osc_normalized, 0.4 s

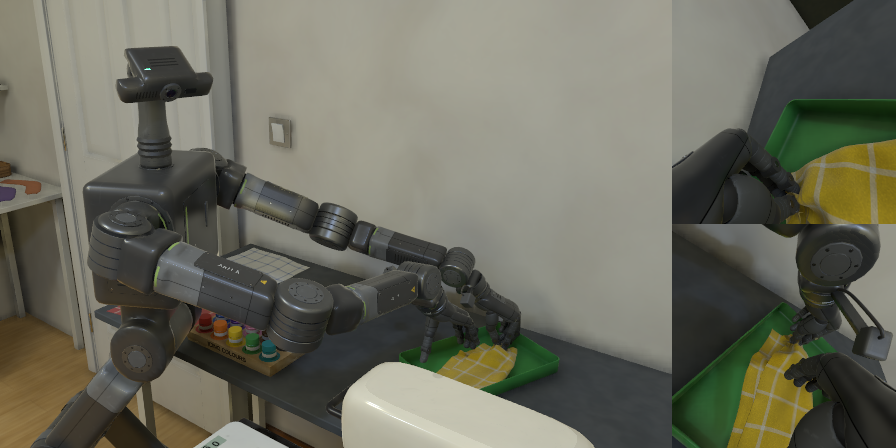R 586 53 84, 0 -1 -100, 72 70 -1, 96, tips 15 -12 123, 21 106 124, 4 106 125, -13 107 121, -27 102 104. L 726 180 32, 6 8 -100, -100 1 -6, 0, tips 15 -39 125, 22 -51 126, 5 -49 125, -13 -47 122, -28 -49 109. Base. Camera 512 -1208 831, -12 93 -35, 99 13 0

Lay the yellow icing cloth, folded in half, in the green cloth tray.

[0.000, 0.000, 0.000, 0.000, 0.000, 0.000, -1.00, 0.000, 0.000, 0.000, 0.000, 0.000, 0.000, 0.000, 0.000, 0.000, 0.000, 0.000, 0.000, 0.000, 0.000, 0.000, 0.001, -0.002, -0.008, -0.004, 0.005, 0.011, 0.92, -0.027, 0.266, 0.112, 0.021, -0.219, 0.070, -0.004, -0.150, 0.037, -0.006, -0.117, 0.003, -0.007, -0.124, 0.004, 0.000, 0.000, 0.000]
